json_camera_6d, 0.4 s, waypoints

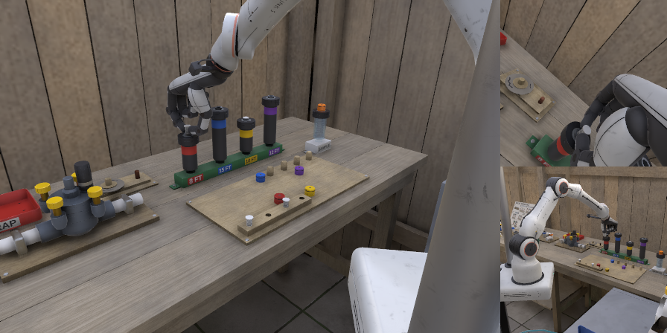R -160 -87 921, -8 88 48, -78 -36 52, 0, tips 24 50 154, 26 80 157, 9 63 94, -14 59 84, -30 58 76. Base. Camera 1218, 1 -91 -41
{"arm": {"position": [-0.160, -0.087, 0.921], "rotation": [-0.624, 0.328, -0.709, -0.777, -0.356, 0.519], "gripper": 0.000, "thumb": [0.024, 0.050, 0.154], "index": [0.026, 0.080, 0.157], "middle": [0.009, 0.063, 0.094], "ring": [-0.014, 0.059, 0.084], "little": [-0.030, 0.058, 0.076]}, "base": [0.000, 0.000, 0.000]}

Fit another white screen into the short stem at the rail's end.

{"arm": {"position": [-0.160, -0.085, 0.921], "rotation": [-0.624, 0.328, -0.709, -0.777, -0.356, 0.519], "gripper": 0.012, "thumb": [0.024, 0.041, 0.155], "index": [0.025, 0.089, 0.157], "middle": [0.009, 0.063, 0.097], "ring": [-0.014, 0.058, 0.087], "little": [-0.030, 0.057, 0.077]}, "base": [0.000, 0.000, 0.000]}
